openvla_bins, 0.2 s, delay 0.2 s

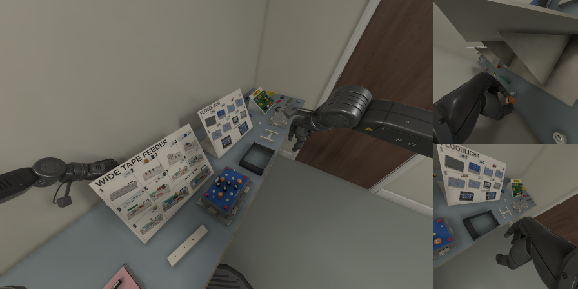R 276 -7 525, 0 74 67, 12 -67 74, 27, tips 15 17 124, 15 76 126, 7 43 74, -10 41 66, -21 39 60. L -420 147 625, -7 48 87, -87 40 -28, 8, tips 15 -31 124, 16 -62 125, 7 -45 63, -10 -43 56, -22 -42 51. Base. Head 4 42. Camera 650, 0 -74 -67

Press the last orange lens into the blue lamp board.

128 128 128 128 128 128 74 128 128 128 128 128 128 128 128 128 128 128 128 128 128 128 133 107 112 124 125 122 0 128 128 128 128 128 128 128 128 128 128 128 128 128 128 128 128 128 128 128 128
